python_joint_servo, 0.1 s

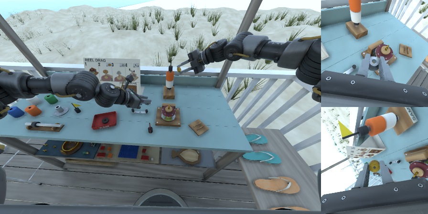R joints 110 29 -118 73 -17 33 -167, 724 -106 282, 31 75 -58, -35 -47 -81, 26. L joints 99 42 -105 124 -29 -24 -70, 555 79 190, 52 -63 -57, -77 -64 0, 23. Torso joints 716. Base. Camera 130 2 574, 70 1 -72, 2 -100 0
right.servo_j([1.924, 0.499, -2.053, 1.269, -0.298, 0.571, -2.908])
right.gripper.move(0.026)
left.servo_j([1.735, 0.725, -1.829, 2.158, -0.502, -0.425, -1.218])
left.gripper.move(0.023)
torso.move(0.716)
base.move(0.000, 0.000, 0.000)

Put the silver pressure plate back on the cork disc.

right.servo_j([1.924, 0.498, -2.053, 1.268, -0.298, 0.571, -2.908])
right.gripper.move(0.014)
left.servo_j([1.748, 0.576, -1.796, 2.080, -0.544, -0.437, -1.139])
left.gripper.move(0.015)
